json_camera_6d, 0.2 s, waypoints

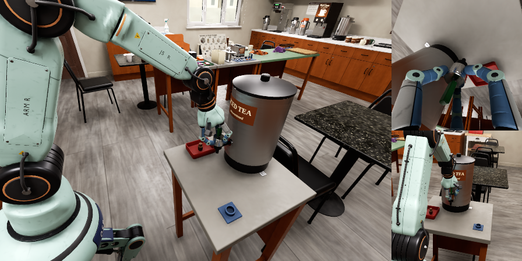R 83 30 670, 31 72 62, -76 -21 62, 37, tips 0 -28 146, 23 12 145, -23 14 147. Camera 1365, 3 -82 -57
{"arm": {"position": [0.083, 0.030, 0.670], "rotation": [-0.573, 0.665, -0.479, -0.758, -0.209, 0.618], "gripper": 0.037, "thumb": [0.000, -0.028, 0.146], "index": [0.023, 0.012, 0.145], "middle": [-0.023, 0.014, 0.147]}}

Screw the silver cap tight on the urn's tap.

{"arm": {"position": [0.084, 0.030, 0.672], "rotation": [-0.845, 0.510, -0.160, -0.433, -0.479, 0.763], "gripper": 0.023, "thumb": [0.000, -0.021, 0.144], "index": [0.015, 0.009, 0.143], "middle": [-0.014, 0.008, 0.143]}}
